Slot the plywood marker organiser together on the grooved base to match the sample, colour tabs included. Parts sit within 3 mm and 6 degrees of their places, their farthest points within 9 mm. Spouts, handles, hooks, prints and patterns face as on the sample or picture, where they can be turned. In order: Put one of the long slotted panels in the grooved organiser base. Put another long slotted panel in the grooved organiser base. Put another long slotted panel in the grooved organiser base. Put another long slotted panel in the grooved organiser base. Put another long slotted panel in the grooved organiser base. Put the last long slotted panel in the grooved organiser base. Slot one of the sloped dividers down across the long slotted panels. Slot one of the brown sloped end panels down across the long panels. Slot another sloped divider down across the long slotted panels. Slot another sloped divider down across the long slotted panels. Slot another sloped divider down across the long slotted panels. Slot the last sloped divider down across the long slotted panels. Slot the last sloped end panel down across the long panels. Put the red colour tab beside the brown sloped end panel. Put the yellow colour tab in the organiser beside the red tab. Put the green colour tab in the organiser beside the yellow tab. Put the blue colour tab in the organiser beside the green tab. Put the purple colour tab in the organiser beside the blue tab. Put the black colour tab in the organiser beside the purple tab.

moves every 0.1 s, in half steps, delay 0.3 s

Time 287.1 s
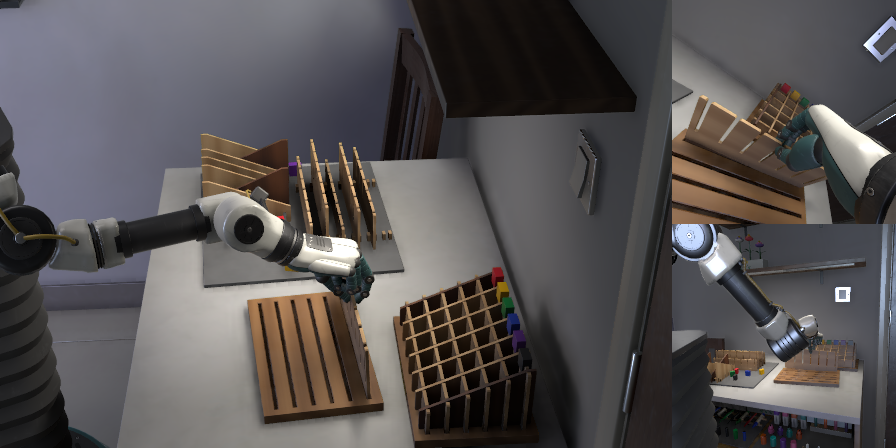C532 R504737577532594508594467509000t515541623i523554626m506555625r490543556l478542551e386699557

R498522506t502519492m495485491
R498518502498500500500
hold
hold
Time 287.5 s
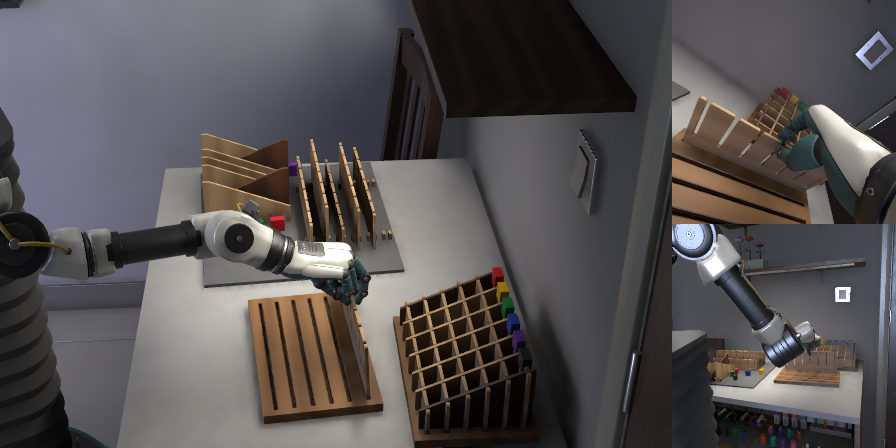C532 R504740578540591506591460510000t515542623i523555626m509555626r490543556l478542551e384702559

hold
hold
hold
hold
hold
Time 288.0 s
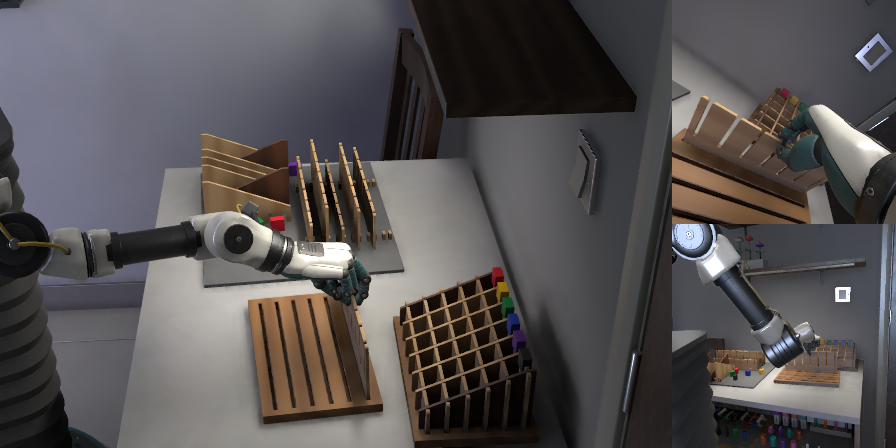C532 R504740578540591506591459510000t514542623i522555626m507556626r490543556l478542551e384702559

hold
Rt503517493i498485494m498484491
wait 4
Rm497483490
hold
hold
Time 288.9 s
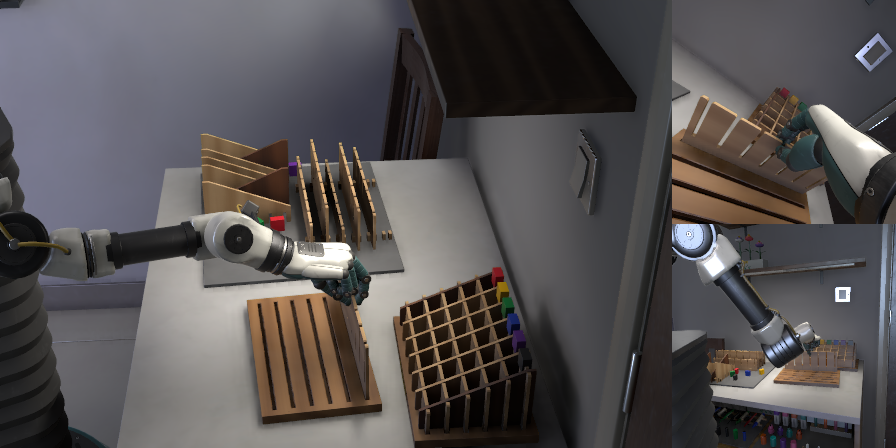C532 R504740578540591506591459510000t515542623i524555626m508556626r490543556l478542551e384702559

Rt504516494m500484491
hold
R498514500
Rm504486492
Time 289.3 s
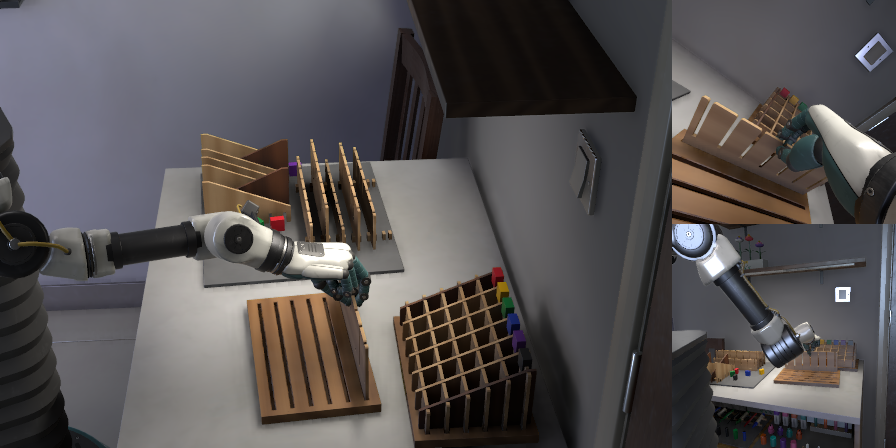C532 R504740578540591506591459510000t514542622i524555626m503556626r490543556l478542551e384702559

hold
hold
Rt504516494i497485493m502484491
hold
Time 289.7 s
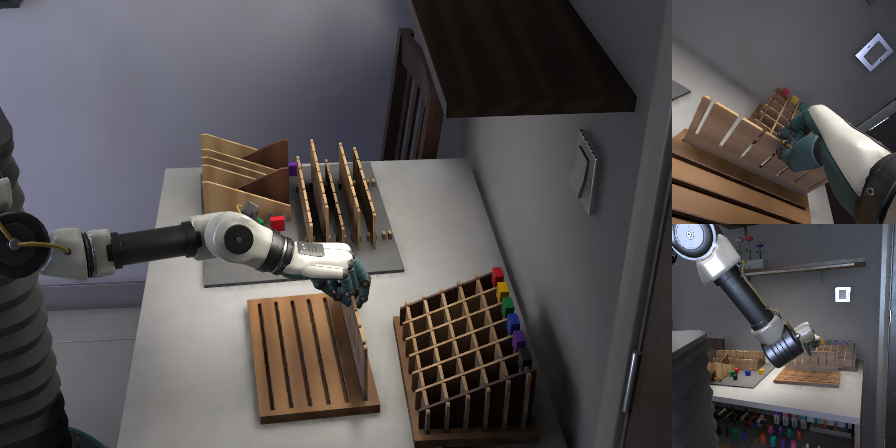C532 R504740578540591506591459510000t514542623i524555626m503556626r490543556l478542551e384702559

hold
hold
Rt501516494m496483490
hold
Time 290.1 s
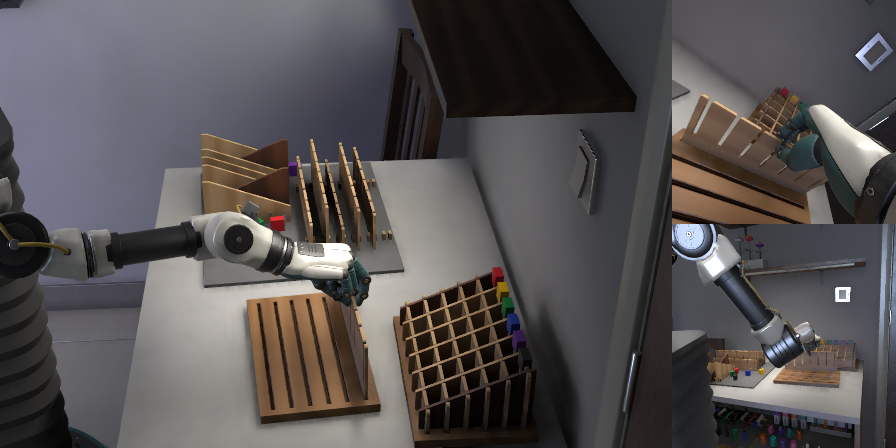C532 R504740578540591506591459510000t516542623i526555626m508555626r490543556l478542551e384702559

hold
hold
hold
hold
hold
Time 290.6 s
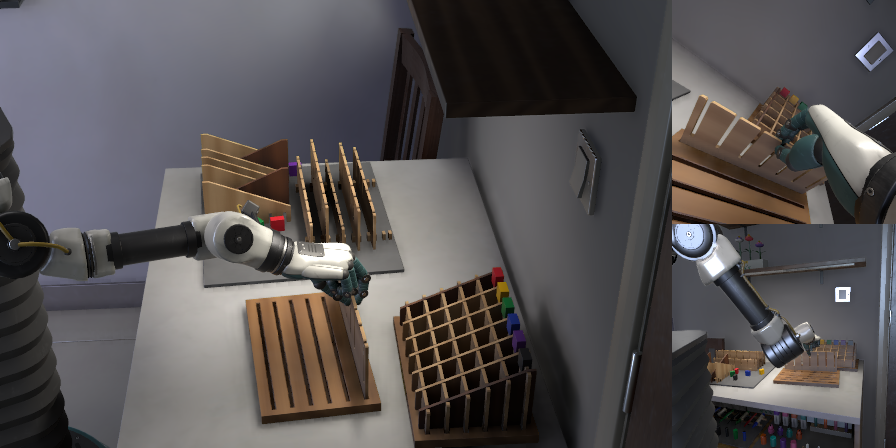C532 R504740578540591506591460510000t516542623i526554626m510555625r490543556l478542551e384702559

hold
hold
hold
hold
Rt502515494m495482489
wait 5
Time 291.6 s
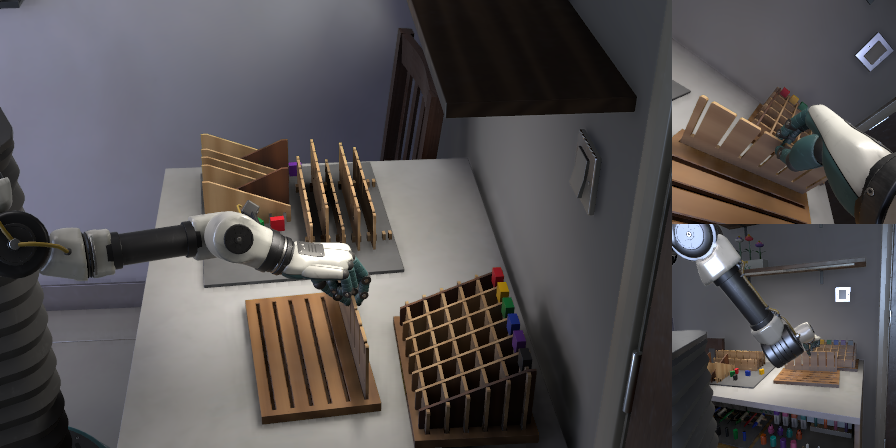C532 R504740578540591506591459510000t515542623i526554626m506555625r490543556l478542551e384702559

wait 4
Rt504515495i494484493m498483490
hold
hold
Rm496482489
hold
hold
